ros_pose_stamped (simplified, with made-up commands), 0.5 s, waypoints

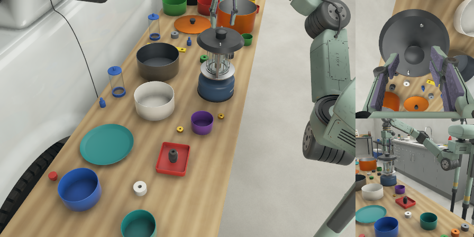R 739 -148 327, 0 0 -100, 59 81 0, 55. Base. Camera 108 636 847, 52 -47 -71, -67 -74 -1
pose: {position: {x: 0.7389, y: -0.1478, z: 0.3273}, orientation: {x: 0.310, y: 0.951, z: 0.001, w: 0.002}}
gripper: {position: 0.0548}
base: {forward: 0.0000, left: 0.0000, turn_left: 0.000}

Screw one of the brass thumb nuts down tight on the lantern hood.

pose: {position: {x: 0.6384, y: -0.0612, z: 0.2690}, orientation: {x: 0.518, y: 0.855, z: -0.001, w: 0.001}}
gripper: {position: 0.0358}
base: {forward: -0.0001, left: -0.0001, turn_left: 0.000}
